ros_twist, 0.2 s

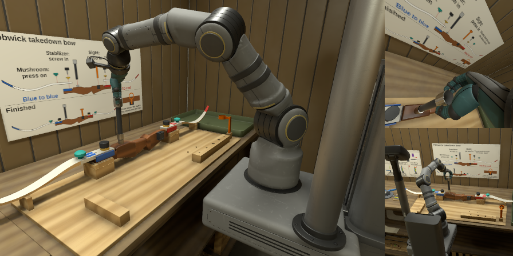R 583 70 248, -1 1 -100, 76 -65 -1, 34, tips 13 15 105, 20 62 106, 5 62 106. Base. Camera -30 577 388, 50 -82 -29, -85 -53 3

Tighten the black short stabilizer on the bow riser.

twist: {linear: {x: -0.001, y: 0.000, z: -0.003}, angular: {x: 0.01, y: 0.01, z: 2.01}}
gripper: {position: 0.034}
thumb: {thumb_x: 0.000, thumb_y: 0.000, thumb_z: 0.000}
index: {index_x: 0.000, index_y: 0.000, index_z: 0.000}
middle: {middle_x: 0.000, middle_y: 0.000, middle_z: 0.000}
cmd_vel: {linear: {x: 0.000, y: 0.000}, angular: {z: 0.00}}
